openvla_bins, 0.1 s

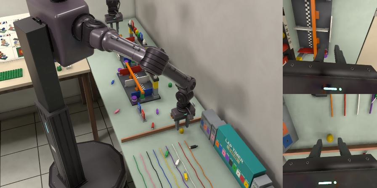R 208 165 1563, 3 77 64, -94 23 -24, 43. L -178 -425 2058, 3 77 64, -95 22 -23, 25. Base. Camera 1963, -3 -77 -64

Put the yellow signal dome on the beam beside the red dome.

128 131 131 128 128 128 100 128 128 128 128 128 128 58 128 128 128
